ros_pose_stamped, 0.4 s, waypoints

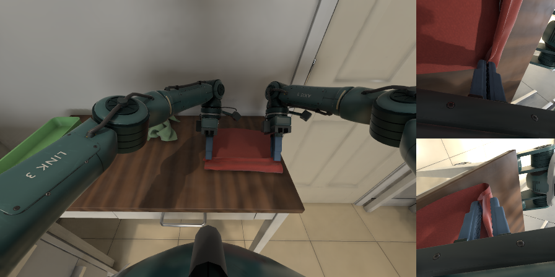R 462 -214 886, -71 5 -71, -70 6 71, 16. L 477 -2 877, -57 5 -82, -82 7 57, 2. Base. Head 0 42. Camera 113 0 1278, 74 0 -67, 0 -100 0
right_pose: {position: {x: 0.4617, y: -0.2139, z: 0.8864}, orientation: {x: 0.627, y: -0.679, z: -0.280, w: 0.261}}
right_gripper: {position: 0.0159}
left_pose: {position: {x: 0.4773, y: -0.0023, z: 0.8766}, orientation: {x: 0.646, y: -0.702, z: -0.222, w: 0.201}}
left_gripper: {position: 0.0020}
base: {forward: 0.0000, left: 0.0000, turn_left: 0.000}
head: {pan: 0.000, tilt: 0.732}

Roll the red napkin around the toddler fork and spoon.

right_pose: {position: {x: 0.4710, y: -0.2151, z: 0.8885}, orientation: {x: 0.627, y: -0.679, z: -0.281, w: 0.261}}
left_gripper: {position: 0.0030}
base: {forward: 0.0001, left: 0.0002, turn_left: 0.000}
